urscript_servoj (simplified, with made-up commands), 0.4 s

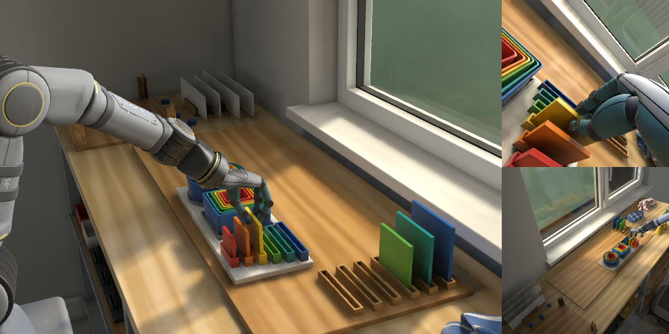R joints 7 12 34 116 -71 29 87, 516 145 102, 16 -1 -99, 98 -11 16, 3, tips 13 30 105, 19 45 106, 3 47 105. Torso joints 451. Base. Camera 138 -840 651, 33 86 -39, 93 -37 -4
servoj([0.1280, 0.2089, 0.5935, 2.0193, -1.2307, 0.5062, 1.5171])
rq_move(245)
set_thumb([0.013, 0.030, 0.105])
set_index([0.019, 0.045, 0.106])
set_middle([0.003, 0.047, 0.105])
set_torso([0.451])
set_base([0.000, 0.000, 0.0000])

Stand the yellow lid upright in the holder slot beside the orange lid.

servoj([0.1456, 0.1859, 0.6088, 1.9990, -1.1510, 0.5179, 1.4365])
rq_move(226)
set_thumb([0.013, 0.027, 0.105])
set_index([0.019, 0.049, 0.106])
set_middle([0.003, 0.050, 0.106])
